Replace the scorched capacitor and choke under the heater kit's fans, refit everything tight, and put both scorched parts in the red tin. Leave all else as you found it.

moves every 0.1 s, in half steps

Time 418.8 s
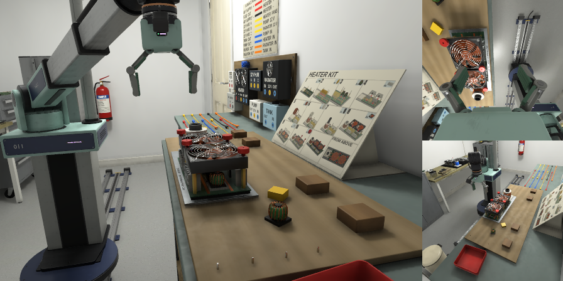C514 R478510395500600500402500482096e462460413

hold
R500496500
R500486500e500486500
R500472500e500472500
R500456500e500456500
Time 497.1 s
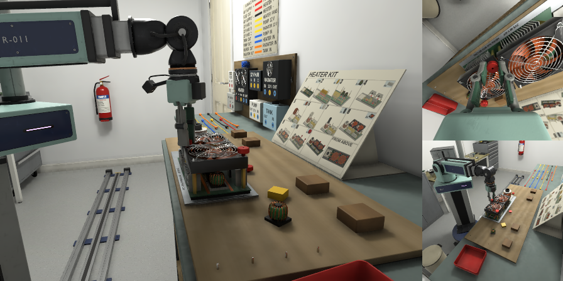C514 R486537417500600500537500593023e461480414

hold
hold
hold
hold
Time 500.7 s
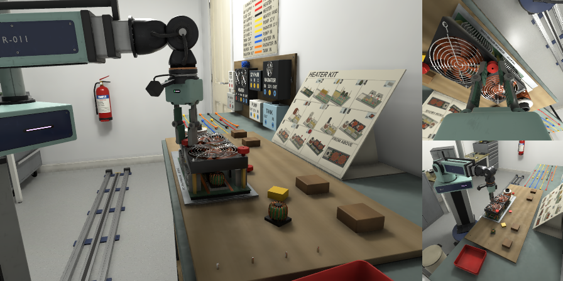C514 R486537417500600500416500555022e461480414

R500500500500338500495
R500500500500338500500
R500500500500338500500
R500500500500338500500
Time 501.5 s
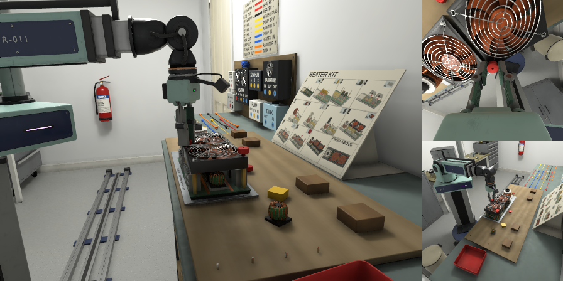C514 R486536417500600500475500403022e461480413

R500500500500338500500
R500500500500338500500
R500500500500338500500
R500500500500336500500
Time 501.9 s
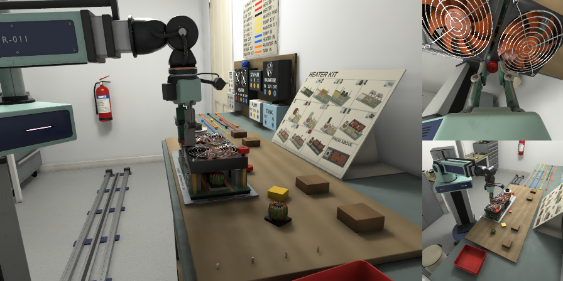C514 R486536417500600500560500420022e461480413

R500500500500336500500
R500500500500336500500
R500500500500336500500
R500500500500338498500
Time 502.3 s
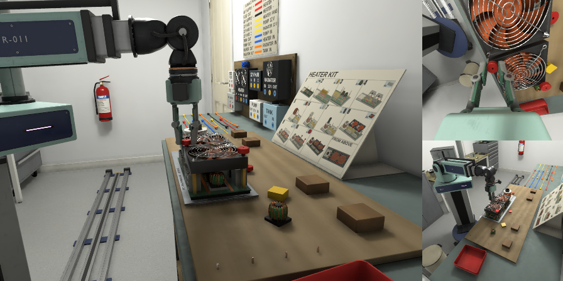C514 R486536417500600500599500486022e461480413

R500500500500338498500
R500500500500338498500
R500500500500336500500
R500500500500336500500
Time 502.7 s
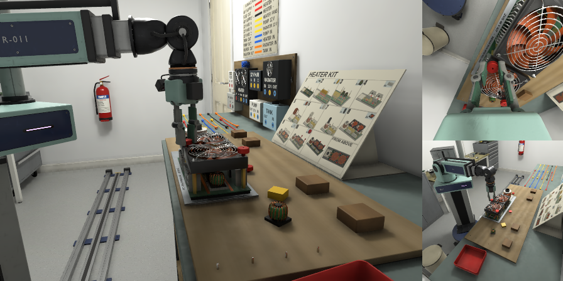C514 R486536417500600500565500576022e461480414

R500500500500344500500
R500500500500386500500
hold
hold
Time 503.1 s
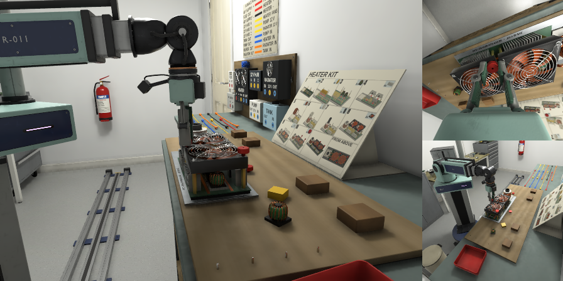C514 R486536417500600500513500599022e461480414

R500500500500490500500
hold
hold
hold
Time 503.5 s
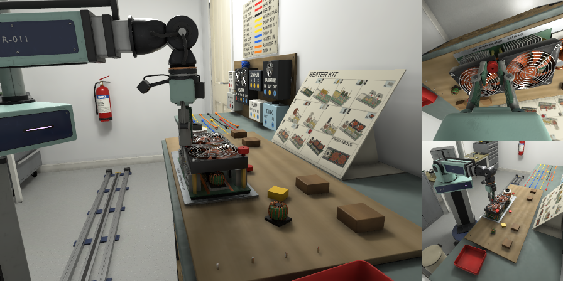C514 R486536417500600500508500600022e461480414

R500500500500550500510
R500500500500600500508
R500500500500640500500
R500500500500654500500
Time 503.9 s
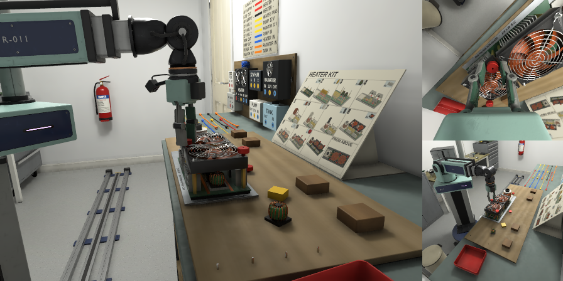C514 R486536417500600500547500588030e461480414

R500500500500660500500
R500500500500662500500
R500500500500664500500
R500500500500664500500
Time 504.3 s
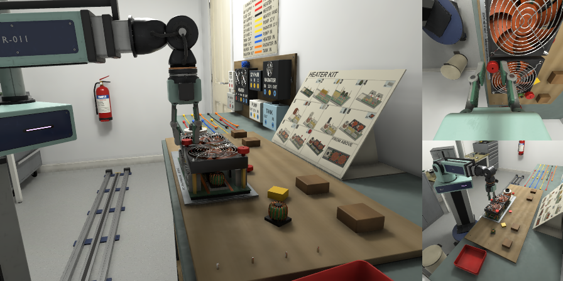C514 R486536417500600500598500519030e461480413

R500500500500664500500
R500500500500662500500
R500500500500662500500
R500502500500662500500
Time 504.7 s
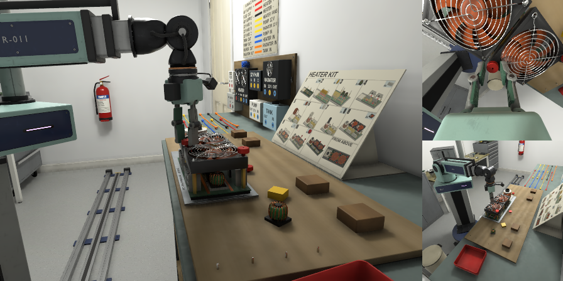C514 R486536417500600500569500427030e461480413

R500502500500664500500
R500500500500664500500
R500500500500664500500
R500500500500662500500
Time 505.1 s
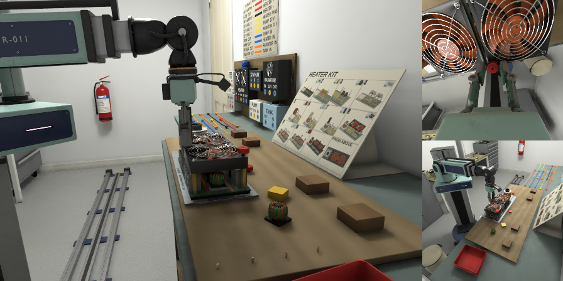C514 R486536417500600500485500401030e461480413

R500500500500662500500
R500500500500662500500
R500500500500662500500
R500500500500664500500
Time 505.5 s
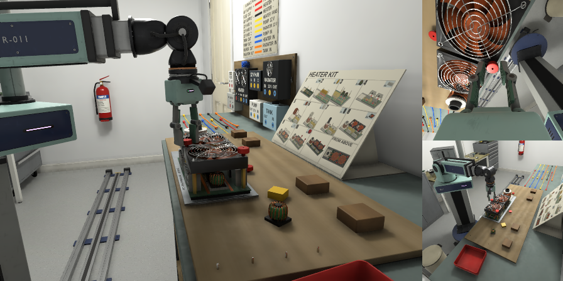C514 R486537417500600500414500449030e461480414

R500500500500664500500
R500500500500664500500
R500500500500662500500
R500500500500662500500
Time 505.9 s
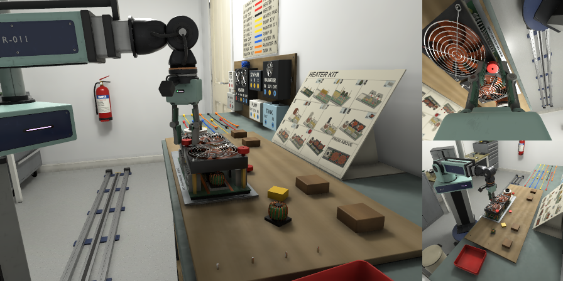C514 R486537417500600500403500525030e461480414

R500500500500662500500
R500500500500646500487
R500500500500564500500
R500500500500468500500
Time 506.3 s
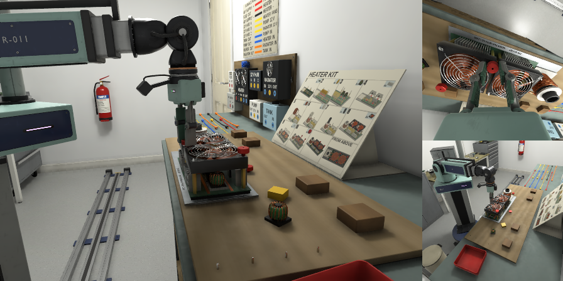C514 R486537417500600500447500585026e461480413

R500500500500392500500
R500500500500356500500
R500500500500344498500
R500500500500340500500
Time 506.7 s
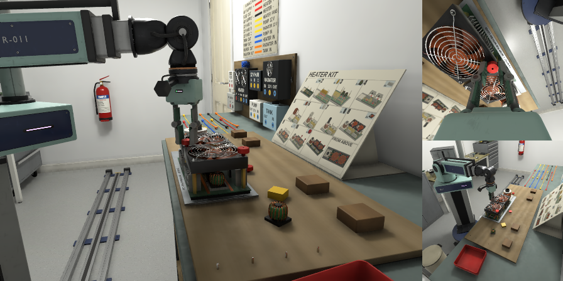C514 R486536417500600500403500525022e461480413

R500500500500338500500
R500500500500336500500
R500500500500336500500
R500500500500336500500
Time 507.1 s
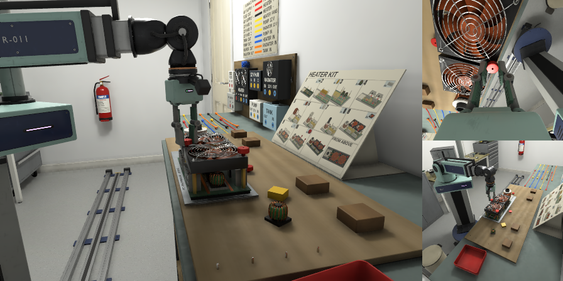C514 R486536417500600500420500440022e461480414

R500500500500336500500
R500500500500338500500
R500500500500338500500
R500500500500338500500
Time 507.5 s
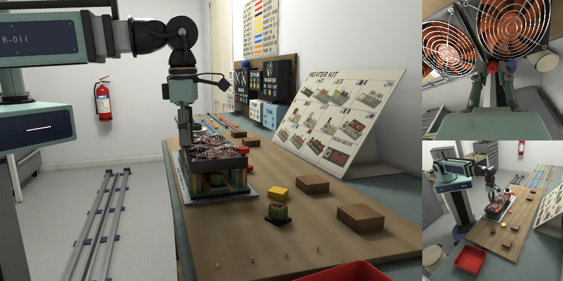C514 R486536417500600500497500400022e461480413

R500500500500336500500
R500500500500336500500
R500500500500336500500
R500500500500336500500
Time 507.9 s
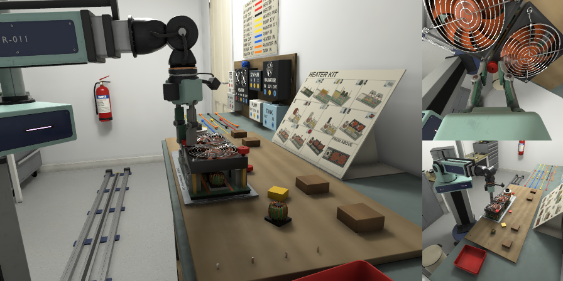C514 R486536417500600500569500428022e461480413

R500500500500338500500
R500500500500338500500
R500500500500338500500
R500500500500336500500
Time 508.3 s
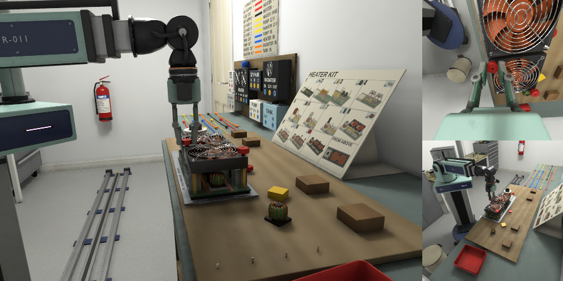C514 R486536417500600500600500508022e461480413

R500500500500336500500
R500500500500336500500
R500500500500336500500
R500500500500346500500
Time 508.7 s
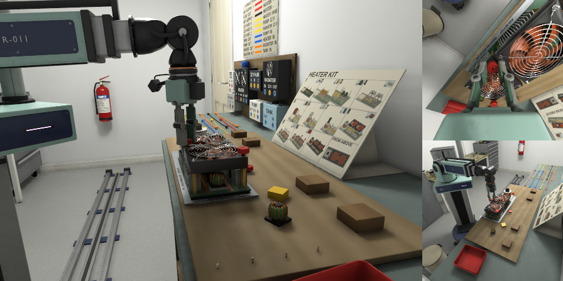C514 R486536417500600500546500589022e461480414

R500500500500386500500
hold
hold
hold
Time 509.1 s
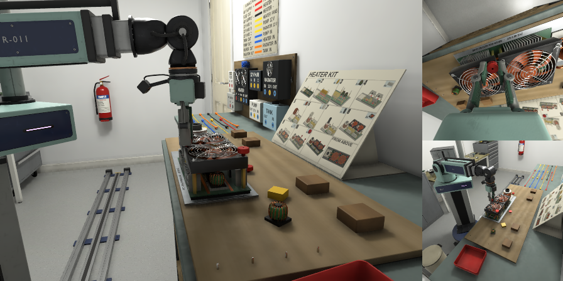C514 R486536417500600500509500600022e461480414

hold
hold
R500500500500548500510
R500500500500598500508
